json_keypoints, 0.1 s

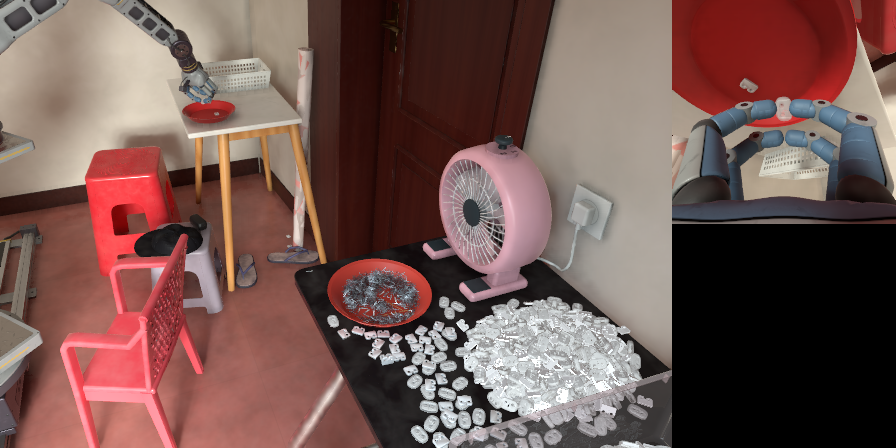R 1063 -189 56, 43 5 -90, -12 99 0, 12, tips 18 -14 130, 18 13 130, -18 8 129, -18 -8 129. Base. Camera -432 -1527 760, 74 39 -54, 47 -88 1
{"arm": {"points": [1010.7, -194.7, 164.2, 1064.5, -204.1, 56.2, 1060.7, -172.9, 56.2], "thumb": [18.4, -14.2, 130.5], "index": [18.4, 13.3, 130.4], "middle": [-18.4, 8.4, 128.8], "ring": [-18.4, -8.4, 128.8]}, "base": [0.0, 0.0, 0.000]}

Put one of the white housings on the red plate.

{"arm": {"points": [1010.7, -195.1, 162.0, 1063.9, -198.7, 54.0, 1061.5, -178.9, 54.0], "thumb": [18.4, -12.1, 129.1], "index": [18.4, 9.3, 128.7], "middle": [-18.4, 8.8, 128.7], "ring": [-18.4, -8.7, 128.7]}}
